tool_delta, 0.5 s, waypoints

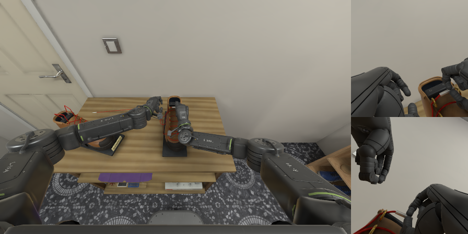R 5 513 501, -21 45 87, 0 -89 47, 0, tips 15 32 90, 16 44 91, 6 37 54, -8 35 48, -18 34 44. L -71 498 489, 42 80 43, 5 45 -89, 7, tips 14 -25 90, 15 -53 92, 5 -37 62, -8 -34 56, -18 -33 50. Base. Head 0 50. Camera 713, 0 77 64, 100 0 0

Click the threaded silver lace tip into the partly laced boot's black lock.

R459521451516457480500t500503498i501496498m500500500r500500500l500500500 L490491407485516491499t500501500i500500500m500501499r500500500l500500499 B500500500 E500500
